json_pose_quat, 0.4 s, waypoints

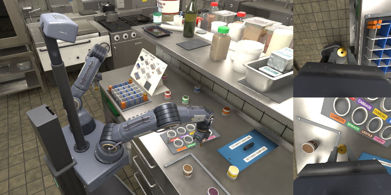R 464 -468 112, 0 0 -100, 99 16 0, 29. L 359 441 129, 0 0 -100, 91 -42 0, 29. Base. Camera -292 -810 1009, 56 58 -59, 71 -70 0
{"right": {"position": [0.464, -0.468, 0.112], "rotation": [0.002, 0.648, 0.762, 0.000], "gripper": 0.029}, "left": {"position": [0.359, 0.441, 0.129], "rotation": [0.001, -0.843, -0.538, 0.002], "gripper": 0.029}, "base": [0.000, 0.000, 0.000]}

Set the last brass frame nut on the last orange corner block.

{"right": {"position": [0.449, -0.370, 0.117], "rotation": [0.001, 0.511, 0.859, 0.003], "gripper": 0.021}, "left": {"position": [0.395, 0.449, 0.124], "rotation": [-0.002, -0.691, -0.723, 0.000], "gripper": 0.019}, "base": [0.000, 0.000, 0.001]}
